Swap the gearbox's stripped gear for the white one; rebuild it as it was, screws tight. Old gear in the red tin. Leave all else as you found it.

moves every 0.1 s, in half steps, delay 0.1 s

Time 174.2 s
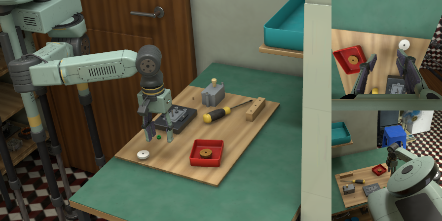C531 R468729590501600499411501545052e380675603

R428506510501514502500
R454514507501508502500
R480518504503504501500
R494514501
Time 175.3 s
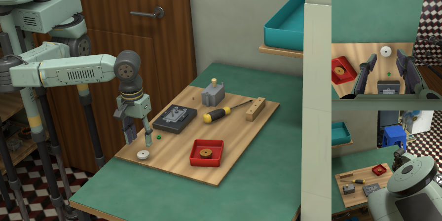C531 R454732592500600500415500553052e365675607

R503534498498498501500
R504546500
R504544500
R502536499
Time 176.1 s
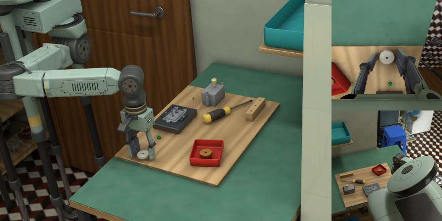C531 R455744592500600500415500552052e366680605

R500500500500500500479
hold
hold
hold
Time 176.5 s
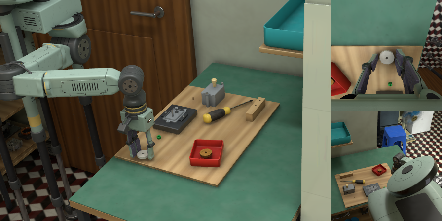C531 R455744592500600500415500552041e366680605

hold
hold
R500496500500500500493
R500486500500500500504
R500474500
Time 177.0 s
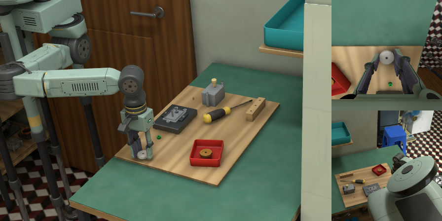C531 R455743592500600500415500552036e366680605

R500470500
R500472500
R500484500
hold
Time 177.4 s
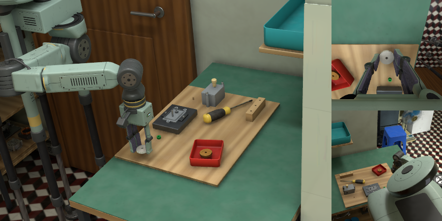C531 R455738592500600500415500552036e366677606

hold
hold
hold
R500480500e500498500
R501458502
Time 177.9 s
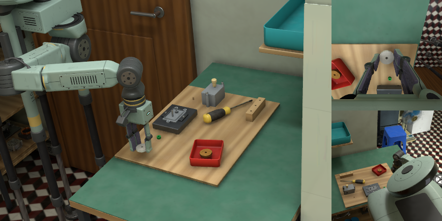C531 R455737592500600500415500552036e366677606

R508444514
R516446530
R532464558
R545482580
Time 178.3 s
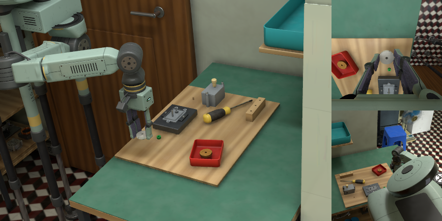C531 R457726596500600499415500552036e367673606

R550496594
R552498594
R554500598502502499500e561490491
R552500594
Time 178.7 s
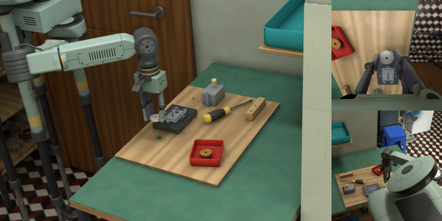C531 R468725615499600499415500552036e377668605

R548502590
R541504578502500499500
R527512553
R515518526
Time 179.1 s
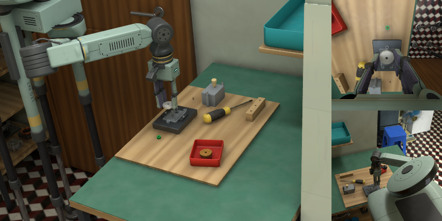C531 R477726633500600499415500553036e390665605

R506516506
hold
R500500500
hold
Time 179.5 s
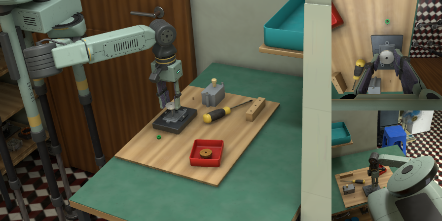C531 R478728635500600500415500553036e393666604

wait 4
R501500502
R501502502
R501506502
R500510500
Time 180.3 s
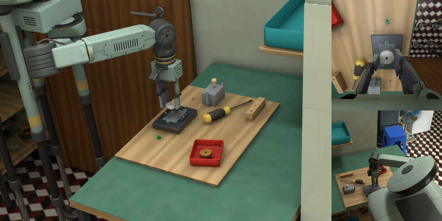C531 R479728635500600500415500553036e393666604

R500510500
R500510500
R500508500
R500510500
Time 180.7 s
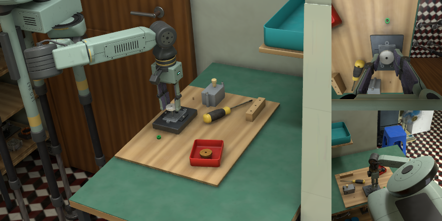C531 R479730635500600500415500553036e394667604

R500512500
R502512499
R502510499
R501510497
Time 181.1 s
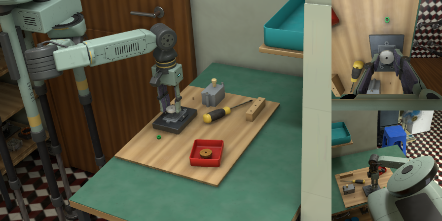C531 R479732635500600500415500553036e394667604

R501510497
R499510498
R499510498
R502510499
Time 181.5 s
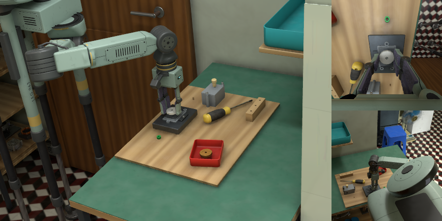C531 R478734635500600500415500553036e394668604

R502510499
R501508497
hold
hold
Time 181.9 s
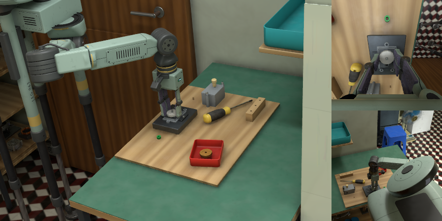C531 R479736635500600500415500553036e394669603

R500500500500500500516
hold
hold
hold
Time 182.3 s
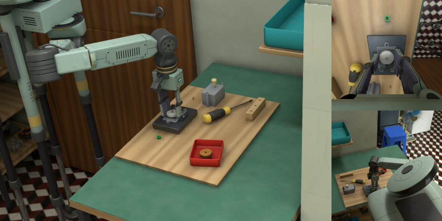C531 R479736635500600500415500553040e394669603

hold
hold
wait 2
R499484498
R497468495
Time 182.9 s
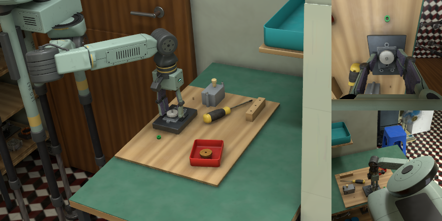C531 R479736635500600500415500553052e394669603

R488462479e479492503
R477470462500500500476e462500501
R463484441e444506501
R454494429e436510504
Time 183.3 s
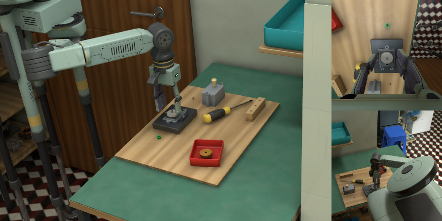C531 R476730631500600500415500553051e390668604

R456506433e442516502
R465514446
R480522468
R492524486
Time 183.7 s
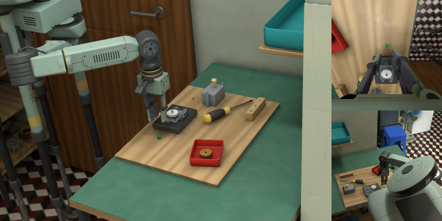C531 R468730618500600500415500553028e378670604

R498516497
hold
hold
hold
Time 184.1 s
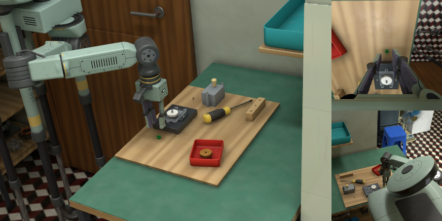C531 R466733616500600500415500553028e377672604

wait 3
R500518500
R501534502500498500500
R503544501
R502542499
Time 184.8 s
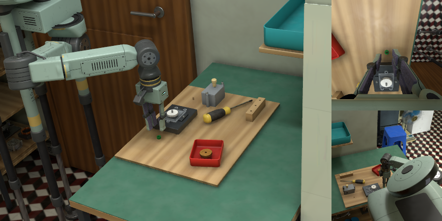C531 R466737616500600500415500552028e377673604

R500536500
R498528501
R500516500
hold
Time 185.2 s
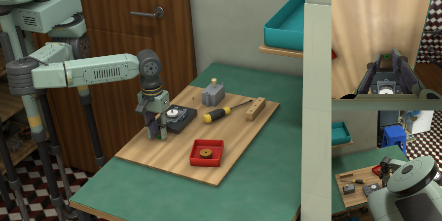C531 R467744616500600500415500552028e377677603

hold
R500498500500500500481
hold
R500500500
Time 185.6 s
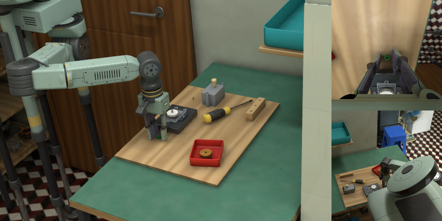C531 R467745616500600500415500552027e377677603

hold
hold
hold
R500498500
R500486500500500500497
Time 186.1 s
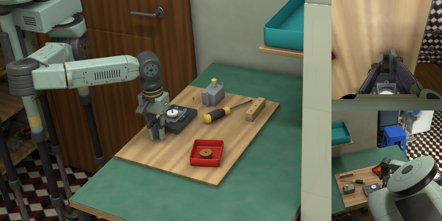C531 R467745616500600500415500552012e377677603

R500474500500500500497
R500470500500500500497
R500474500500500500505
R500484500
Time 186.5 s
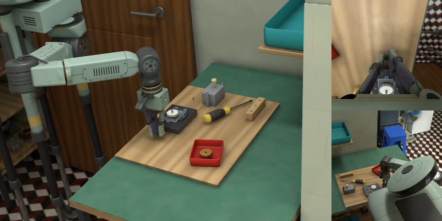C531 R467741616500600500415500552012e377675603

R500494500
hold
hold
hold
R500482500
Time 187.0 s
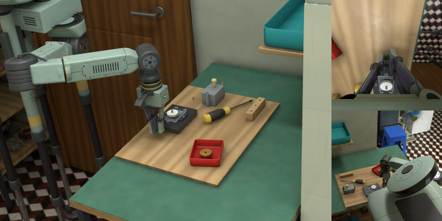C531 R467739616500600500415500552012e377674604

R501462502
R506448510
R514446522
R530462545e537478500
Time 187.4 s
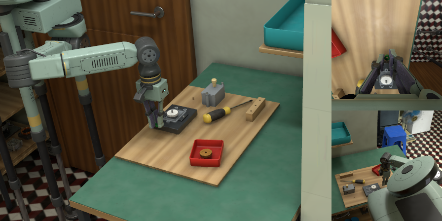C531 R467732617500600500415500552012e377671604

R543480565e555486497
R547496572500502500500e563488497
R541502566e559490499
R527512545
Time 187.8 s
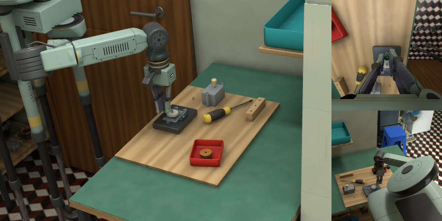C531 R475727628500600500415500553012e388667604

R513518523
R504516507
hold
hold
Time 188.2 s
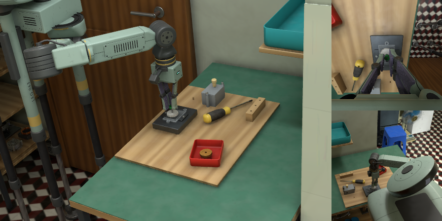C531 R478730635500600500415500553012e393667604

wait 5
R502500499
R503502501
R503506501
R500508500
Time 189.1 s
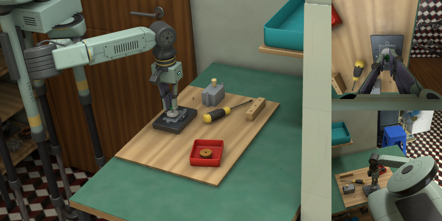C531 R479730635500600500415500553012e394667604

R500510500
R500510500
R500510500
R500508500
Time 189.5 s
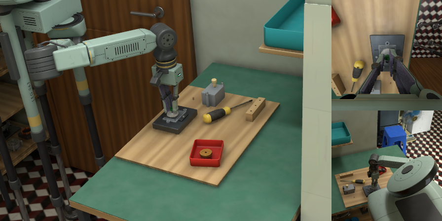C531 R479732635500600500415500553012e394667604

R500510500
R500508500
hold
hold
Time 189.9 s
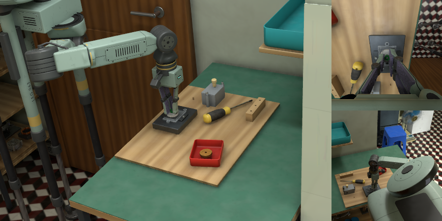C531 R479734635500600500415500553012e394668604

R499500498500500500516
hold
hold
hold
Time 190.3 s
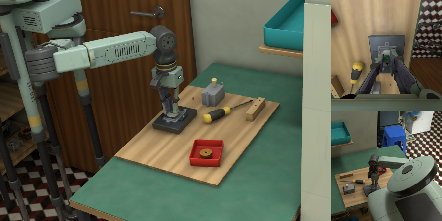C531 R479734635500600500415500553018e394668604

hold
hold
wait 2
R503484501
R505468504
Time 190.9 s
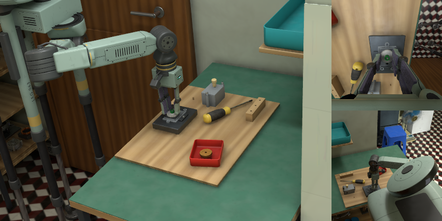C531 R479734635500600500415500553028e394668604

R514454513
R524452523
R543462536
R558478550500500500540
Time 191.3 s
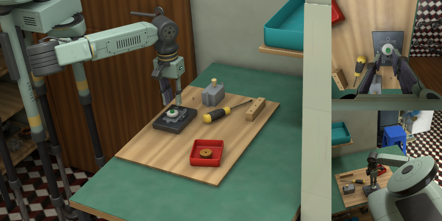C531 R481725637500600500415500553028e397664605

R571490561500500500540e588490515
R573498565500500500540e593496519
R575500570500500500539e597496526
R574500567e591496532
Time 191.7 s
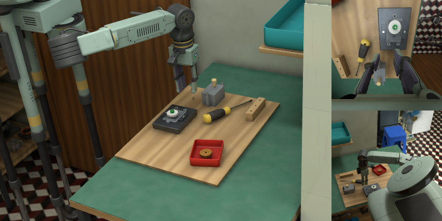C531 R495722649500600500415500553041e414661609

R570500564e585500533
R562500555
R547500540
R534500529
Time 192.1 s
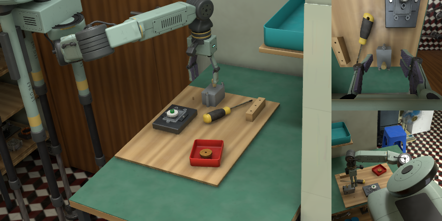C531 R509722662499600500415499553072e432661615

R517500514
hold
hold
hold
